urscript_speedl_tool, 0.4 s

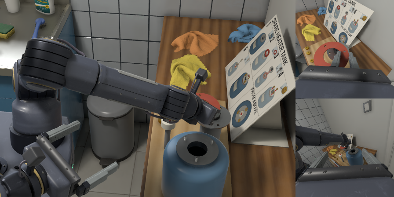R -98 600 537, 70 14 70, 67 21 -71, 110. L 196 784 847, 56 61 56, 71 0 -71, 26. Base. Camera 1773, 1 66 75, 100 -2 0

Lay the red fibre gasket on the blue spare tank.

speedl(in_tool([0.000, 0.001, -0.001, 0.00, 0.00, 0.00]), a=5) # right
rq_move(0) # right
speedl(in_tool([-0.025, 0.085, -0.100, 0.67, 0.02, -0.52]), a=5) # left
rq_move(200) # left
set_base([0.000, 0.000, 0.000])
